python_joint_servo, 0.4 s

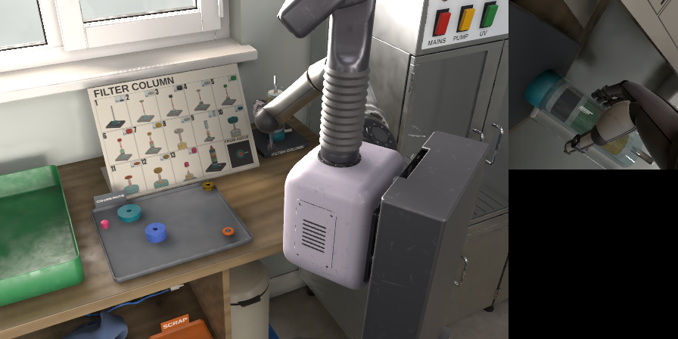R joints 124 56 10 86 20 58 -123, 518 -567 102, -8 -94 -34, 100 -9 0, 78, tips 12 -6 104, 18 84 106, 3 84 105, -11 84 102. Torso joints 773. Base. Camera -243 683 811, 47 -71 -53, -83 -55 -1
arm.servo_j([2.156, 0.978, 0.181, 1.509, 0.351, 1.019, -2.150])
arm.gripper.move(0.078)
arm.move_thumb(0.012, -0.006, 0.104)
arm.move_index(0.018, 0.084, 0.106)
arm.move_middle(0.003, 0.084, 0.105)
arm.move_ring(-0.011, 0.084, 0.102)
torso.move(0.773)
base.move(0.000, 0.000, 0.000)

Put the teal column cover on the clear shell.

arm.servo_j([2.452, 1.028, 0.103, 1.561, 0.468, 0.982, -2.354])
arm.move_middle(0.003, 0.085, 0.105)
arm.move_ring(-0.011, 0.085, 0.102)
